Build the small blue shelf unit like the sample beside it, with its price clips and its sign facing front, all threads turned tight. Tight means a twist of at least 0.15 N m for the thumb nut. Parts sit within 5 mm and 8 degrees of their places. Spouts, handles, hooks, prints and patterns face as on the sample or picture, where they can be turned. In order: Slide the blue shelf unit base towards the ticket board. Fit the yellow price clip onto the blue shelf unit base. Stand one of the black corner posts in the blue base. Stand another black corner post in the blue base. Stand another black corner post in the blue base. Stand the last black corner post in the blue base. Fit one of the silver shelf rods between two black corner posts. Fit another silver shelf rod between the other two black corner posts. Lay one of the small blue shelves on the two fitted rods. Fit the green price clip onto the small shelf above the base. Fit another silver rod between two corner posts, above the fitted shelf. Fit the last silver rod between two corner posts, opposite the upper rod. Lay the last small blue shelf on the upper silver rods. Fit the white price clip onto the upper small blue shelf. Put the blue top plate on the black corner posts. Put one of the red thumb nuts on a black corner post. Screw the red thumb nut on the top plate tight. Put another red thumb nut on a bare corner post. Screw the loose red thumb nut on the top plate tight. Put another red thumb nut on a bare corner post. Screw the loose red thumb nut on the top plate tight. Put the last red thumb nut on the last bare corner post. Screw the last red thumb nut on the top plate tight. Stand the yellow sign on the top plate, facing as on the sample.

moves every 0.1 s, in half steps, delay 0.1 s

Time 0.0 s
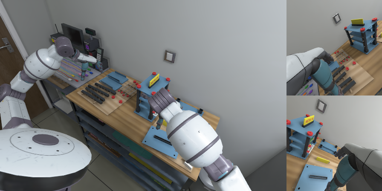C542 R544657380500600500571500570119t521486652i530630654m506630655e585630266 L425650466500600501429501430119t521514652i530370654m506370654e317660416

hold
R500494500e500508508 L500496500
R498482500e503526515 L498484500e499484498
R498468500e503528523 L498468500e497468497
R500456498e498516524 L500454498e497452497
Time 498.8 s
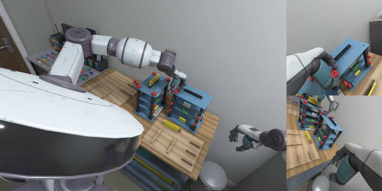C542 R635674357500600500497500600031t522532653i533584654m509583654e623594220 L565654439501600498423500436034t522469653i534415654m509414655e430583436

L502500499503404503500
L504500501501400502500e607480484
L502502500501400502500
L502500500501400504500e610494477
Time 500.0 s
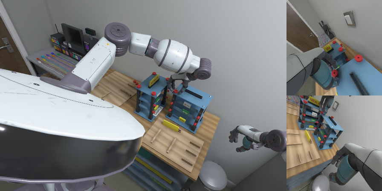C542 R635674356500600500497500600031t522532653i533584654m509583654e623595220 L566655439501600501577499436034t522469653i534415654m509414655e477572425

hold
hold
hold
hold
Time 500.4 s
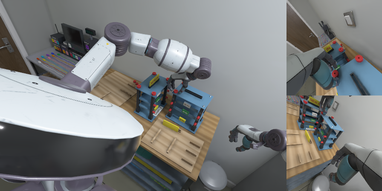C542 R635674356500600500497500600031t522532653i533584654m509583654e623595220 L566655439501600500577499436034t522469653i534415654m509414655e477572425

hold
hold
L500502502m500501500
L500506502t500496500i500503500m500505500
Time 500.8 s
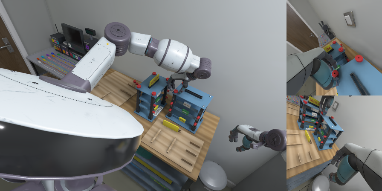C542 R635674356500600500497500600031t522532653i533584654m509583654e623595220 L566655439501600500577499436034t522469653i534415654m509414655e477572425

L500506502t500495500i500504500m500506500
L500504502i500504500m500506500
Lt500496500i500504500m500506500
Lt500501500i500504500m500506500
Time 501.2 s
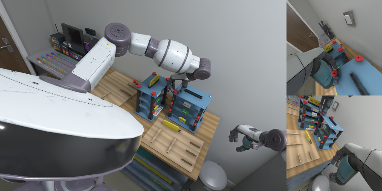C542 R635674356500600500497500600031t522532653i533584654m509583654e623595220 L566656439501600500577499436026t522465653i534418654m509420655e477573425

Li500504500m500501500
L500502500500504500500i500505500
L500502500500522500500i500505500
L500500500500546500500t500499500i499500500m500502499
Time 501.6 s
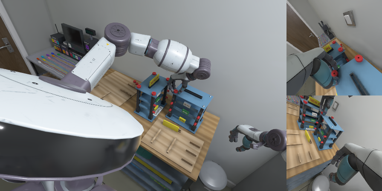C542 R635674356500600500497500600031t522532653i533584654m509583654e623595220 L566656440501600500576499435023t522466653i534423655m509422655e477573425

L499500498498574500500t501490498i499503499m499506498e440482517
L497500497498596500500t501482495i499506497m499510496e417478521
L496500499500604498500t502477493i499510496m499512495
L499498498500600498500e397496525
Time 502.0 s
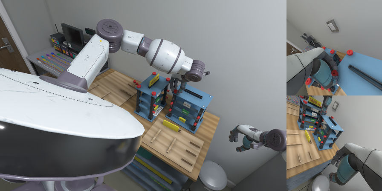C542 R635674356500600501497499600031t522532653i533584654m509583654e623594220 L566656439500600499535499406019t522463653i533424654m509424655e466569428

L499498498500564498500t501479494i498510497m500512495
L498498500500524498500t500480494
hold
hold
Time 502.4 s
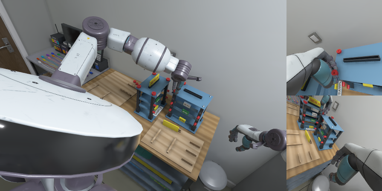C542 R635674357500600500497500600031t522532653i533584654m509583654e623595220 L565656439501600500488500401017t523462653i534424654m509424654e453569431

Lt499486496i499507498m499509497
Lt499487496
hold
hold
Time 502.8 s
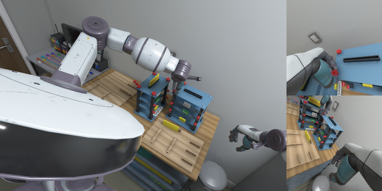C542 R635674356500600500497500600031t522532653i533584654m509583654e623595220 L566656439501600500488500401018t523462653i534424654m509424655e452569431

hold
L500498498498514500500
L500498498498530500500
L498498500500548500500e451506509
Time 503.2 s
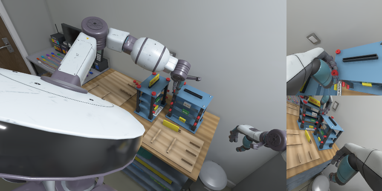C542 R635674356500600500497500600031t522532653i533584654m509583654e623595220 L566656439501600500481500402018t522463653i534425654m509424655e451569432

L498498500500560500500
L498498500498566500500t499484495i498508497m500509496e434510509
L498498500499564498500t500481494i498509497m500511495
L498498500499542498500t500479494i498510497
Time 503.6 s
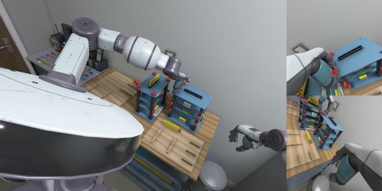C542 R635674356500600500497500600031t522532653i533584654m509583654e623594220 L566655439500600500441500419018t522463653i534425654m509424655e440571433

Lm499512495
hold
Lt499482495i498509497m499510496
Lt499487496i499507497m500508496
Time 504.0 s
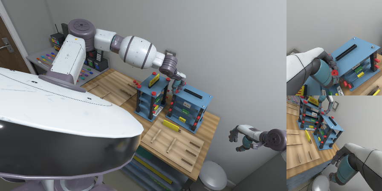C542 R635674356500600500497500600031t522532653i533584654m509583654e623594220 L566655439501600499432500427017t522462653i534425654m508425655e435573434

hold
Lt500485496m500509496
Lt500486496i498506498
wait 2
L499498498500516500500
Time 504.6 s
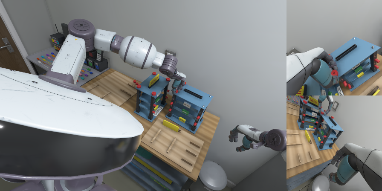C542 R635674356500600500497500600031t522532653i533584654m509583654e623594220 L566656439501600499432500427018t522463653i533425654m509424654e435573434

L498498500500534500500
L498498500500550500500t500485496i499507498e467506502
L498498500500562500500t500483495i499509498m500510496
L500498500500566500500t500480494i499510497m500511495
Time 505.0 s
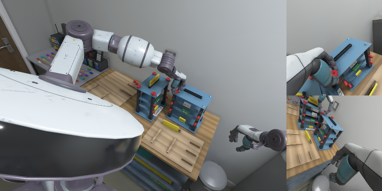C542 R635674356500600500497500600031t522532653i533584654m509583654e623594220 L566655439500600499418500443018t522463653i533425654m509424654e431574435

L500498500499560498500t500479493m499512495
L500498500499538498500m499512495
Le494502501
Lt500482495i498508497m500511496
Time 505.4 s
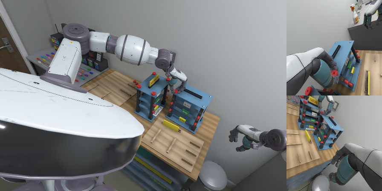C542 R635674356500600500497500600031t522532653i533584654m509583654e623595220 L565655439501600500402501480017t521462653i534425654m508424654e427579436

Lt500487496i498506498m500509497
hold
Lt500486496
hold
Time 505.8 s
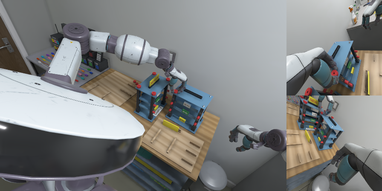C542 R635674356500600500497500600031t522532653i533584654m509583654e623595220 L566655439501600500402501481018t521463653i533425654m509424655e427578435

hold
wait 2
L500498500500512500500
L500498500500528500500
L498498500500544500500e498552510
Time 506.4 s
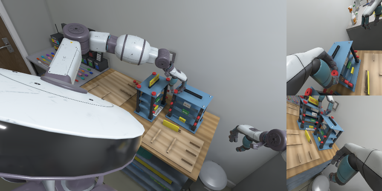C542 R635674356500600500497500600031t522532653i533584654m509583654e623595220 L566655439501600500401501484018t521463653i533425654m509424655e427579436

L498498500498558500500
L500498500498566501500e520576511
L500498500500568500500t500483495i499508497m500510495
L500498500500546500500t501481494i499509497m500511495
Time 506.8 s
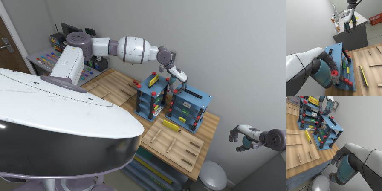C542 R635674356500600500497500600031t522532653i533584654m509583654e623595220 L565655439501600500403501523018t522463653i533425654m509424655e429591438

L500498498i499508497m500510495
Lt499486496i499506498m500508497
L499498498500500500500t499484496
Lt499482495i498508498m499510496
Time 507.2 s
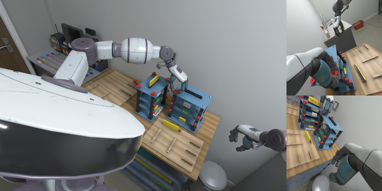C542 R635674356500600500497500600031t522532653i533584654m509583654e623595220 L565655439501600500409501542018t522463653i534425654m509425654e432596438

Lt500480494i498509497m499511495
Lt500479493i498510497m499512495
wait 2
L500498500500520500500
L500498500500544500500
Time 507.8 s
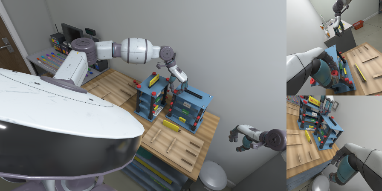C542 R635674356500600500497500600031t522532653i533584654m509583654e623595220 L565655439501600500410501543017t522463653i533425654m509425654e432596438

L500500500500568502500t500482495i499508497m500510495e560520498
L500498500500580502500t499486496i499506498m500508496
L500498500500556502500t499485496i499507498m500509496
L500498498500522502500t498483495i498508497m500510496
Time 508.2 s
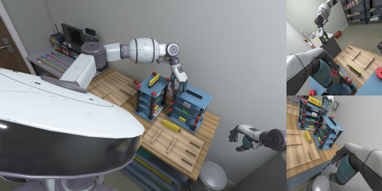C542 R635674356500600500497500600031t522532653i533584654m509583654e623595220 L566656440501600499440501580017t523463653i534425654m509425654e443601438

Lt497480494i498510497
Lt497479493i498510496m500510495
hold
hold
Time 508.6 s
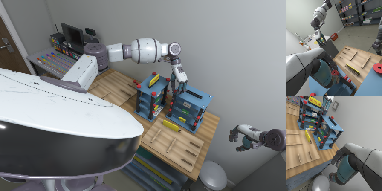C542 R635674356500600500497500600031t522532653i533584654m509583654e623595220 L565656440501600499444501583017t523463653i533425654m509425654e447601438

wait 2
L498496500t498484495i499507498m499508497
Lt499495499i500503499m500503499
L498494500t500501500i500499500m501500500
L499492498m501499500
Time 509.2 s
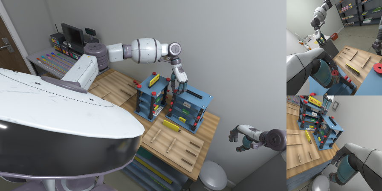C542 R635674356500600500497500600031t522532653i533584654m509583654e623595220 L565656440500600499443501582018t523463653i534425654m509425654e447601438

Lt500501500
L496494499500498500500i500499500m500500499
L498496500500480500500t500502500i500497500m499498499e475490500
L498498500500458500500t499506500i500493500m499492499
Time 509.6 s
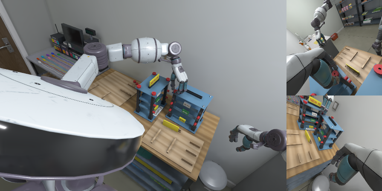C542 R635674356500600500497500600031t522532653i533584654m509583654e623595220 L565654439500600499443501582022t523466653i533424654m510422655e446601438

L498498501500436500500t498507499i500493500m499491499
L498502501500422498500t498503500m500494500e425474503
L498498500500420498500t499499500
L499498498500426498500
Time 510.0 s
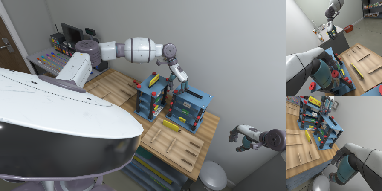C542 R635674356500600500497500600031t522532653i533584654m509583654e623594220 L565654440499600499414500551036t522471653i534416654m509414654e435597438

L500500498500430498500i500499500e462458495
L502500499500432498500
L502498500502434499500
L500500500502434499500
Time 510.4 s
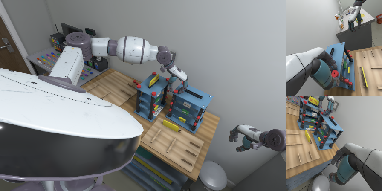C542 R635674356500600500497500600031t522532653i533584654m509583654e623594220 L565654439500600499400500501034t522469653i534415654m509414654e427588437

L500498498502434499500e502502500
L502500499500432498500e509536506
L502502500500446498500e515538506
L502500500502472499500
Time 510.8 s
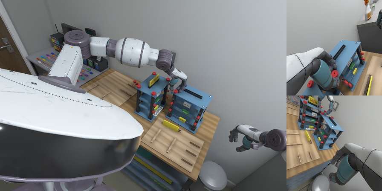C542 R635674356500600500497500600031t522532653i533584654m509583654e623595220 L565654439501600498411500454034t522469653i534415654m509414654e427588437

hold
hold
hold
hold
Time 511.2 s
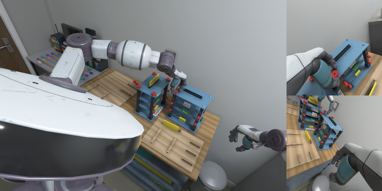C542 R635674356500600500497500600031t522532653i533584654m509583654e623594220 L565654439501600499418501443034t522469653i534415654m509414654e428590438

hold
hold
L500502500t500497500i500502500m500502500
L500504500t500495500i500503500m500504500
L500506502i500503500
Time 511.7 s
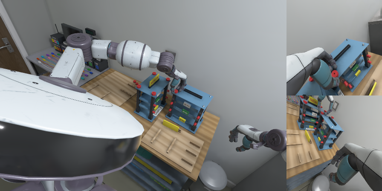C542 R635674356500600500497500600031t522532653i533584654m509583654e623594220 L566654439501600499417501444032t522468653i534416654m509415654e428590438

Lt499496500i500503500m500504500
Lt499497500i500503500m500504500
L500500500t499500500i500503500m500504500
Lt500501500i500504501m500504501
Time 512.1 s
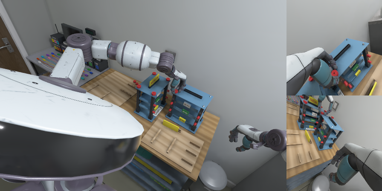C542 R635674356500600500497500600031t522532653i533584654m509583654e623594220 L565655439501600499417501444024t522464653i534420654m509420654e428591438

L500502500500504502500m500499500
L500502500500520500500t500501500i500504500
L498500500500538500500i500507500
L498500501500554500500e482502500
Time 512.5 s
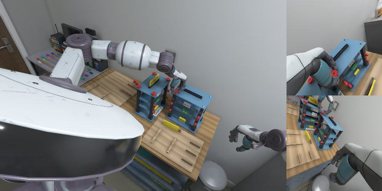C542 R635674356500600500497500600031t522532653i533584654m509583654e623594220 L566655439501600500412501452023t521465653i534423655m509420654e428591438

L500500500498564500500t500495499i500503499m500502500
L500500500498552500500t501486497i499506497m500506498
L500500502498526500500t502478494i498510496m500510497
Lt502477493i498511496m499509496
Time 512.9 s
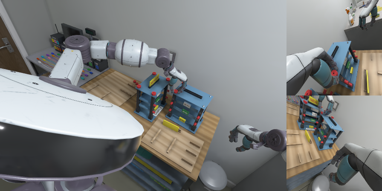C542 R635674356500600500497500600031t522532653i533584654m509583654e623595220 L565655439501600499401501488019t522463653i534426655m509421654e425593438

Lt501477493i498511496m499510496
hold
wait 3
L501498502500512500500e500498500
L501498502500528500500
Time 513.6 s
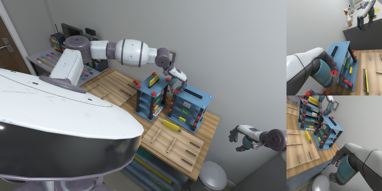C542 R635674356500600500497500600031t522532653i533584654m509583654e623595220 L565655439501600499401501489017t522462653i534427654m508422654e425594438

L501498502500544500500
L501500502500558500500
L501500502500568500500t498478493e534528502
L501498502500568500500
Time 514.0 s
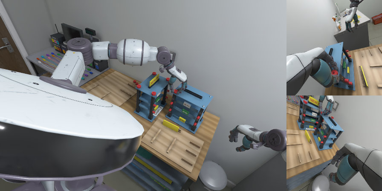C542 R635674356500600500497500600031t522532653i533584654m509583654e623595220 L565655440500600499402501519016t526461653i534426654m508423653e428597438

L502498500498546500500t495479493i497512496
hold
L500498500500504500500t493479493m501507497
hold
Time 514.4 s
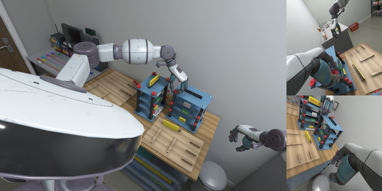C542 R635674356500600500497500600031t522532653i533584654m509583654e623594220 L565655440501600499413501549016t527461653i534425655m508424653e434601438

hold
Lt492479493
hold
Lt491479492i498513496
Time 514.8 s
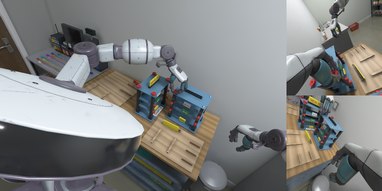C542 R635674356500600500497500600031t522532653i533584654m509583654e623594220 L565655440501600499413501549016t526461653i534425655m508424653e434601438

hold
hold
Lt496489497i499506498m500504499
Lt502500500i499500500m500501500
Li500499500m500499500
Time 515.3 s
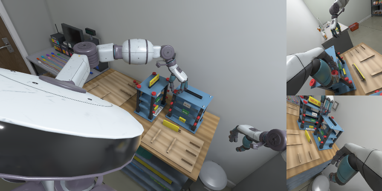C542 R635674356500600500497500600031t522532653i533584654m509583654e623594220 L565655440501600499413501549017t524461653i534425655m508423654e434601438

Lt501500500i500499500
Lt499500500i500499500m500499500
Lt499501500m500499500
Lt499504500i499495500m500495500
Lt498507499i499491499m500491500
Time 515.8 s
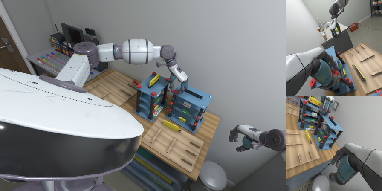C542 R635674356500600500497500600031t522532653i533584654m509583654e623594220 L565655440501600499413501550021t525464654i534422655m508422654e434601438

Lt497505499i500493499m501492500
Lt497502500m501497501
Lm501501500
Li500501500m500502500
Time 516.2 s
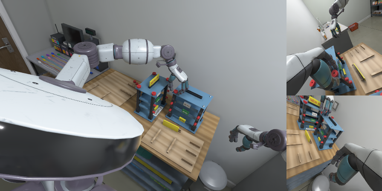C542 R635674356500600500497500600031t522532653i533584654m509583654e623594220 L565655440501600499413501550035t522469653i534415654m509414654e434601438

hold
hold
L500472500i500499500
L499440504i500499500e502470499
L488418518e494462499
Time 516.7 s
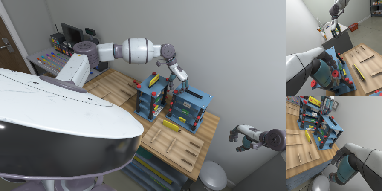C542 R635674356500600500497500600031t522532653i533584654m509583654e623595220 L565651440501600499413501550033t522469653i534415654m509415654e434601438

L475414535e488464497
L464418549
L459416558
L454430563500498502500
